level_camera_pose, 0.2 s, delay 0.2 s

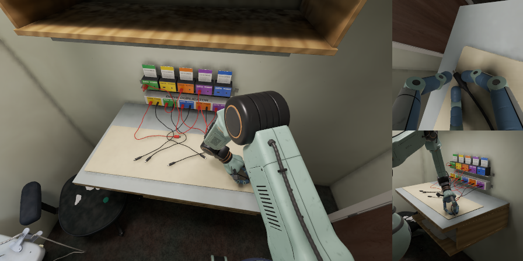R 242 712 317, 71 64 -29, -59 77 25, 20, tips 0 -19 147, 16 6 146, -16 6 146. Base. Head 8 50. Camera 1555, 0 77 64, 100 0 0
R561678329571564471441577525020t500500500i500500500m500500500 B500500500 E500500

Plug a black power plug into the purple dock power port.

R561678329571564471441577524025i500508501m499507501
